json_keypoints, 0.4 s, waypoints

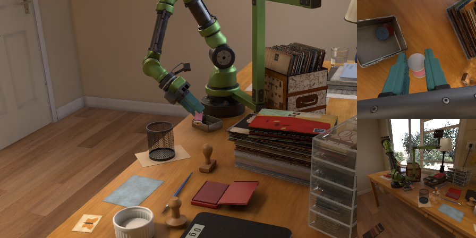R 168 160 81, -53 52 -67, -7 76 64, 26. Camera 696 1487 600, -30 -88 -36, -94 35 -6
{"arm": {"points": [232.5, 98.4, 161.6, 170.2, 142.5, 66.2, 166.7, 177.9, 96.2]}}

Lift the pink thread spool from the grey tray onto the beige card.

{"arm": {"points": [253.5, 102.4, 156.0, 205.1, 159.7, 61.8, 192.6, 167.7, 75.2]}}
